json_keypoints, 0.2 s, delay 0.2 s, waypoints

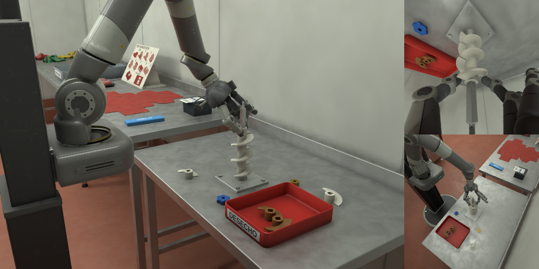R 586 34 209, 41 -40 -82, 76 65 5, 44, tips 0 -35 176, 30 118 163, 0 32 178, -30 113 167. Camera -141 -956 610, 47 82 -33, 86 -50 -1
{"arm": {"points": [537.4, 82.8, 307.7, 562.0, 13.5, 207.7, 610.2, 55.2, 211.0], "thumb": [0.0, -34.8, 176.0], "index": [30.3, 117.6, 163.0], "middle": [0.0, 32.3, 178.3], "ring": [-30.3, 113.1, 166.7]}}

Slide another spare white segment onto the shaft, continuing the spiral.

{"arm": {"points": [532.8, 87.7, 317.6, 557.3, 18.3, 217.5, 605.9, 60.2, 220.9], "thumb": [0.0, -35.0, 175.9], "index": [30.3, 124.6, 157.0], "middle": [0.0, 31.9, 178.2], "ring": [-30.3, 125.1, 156.7]}}
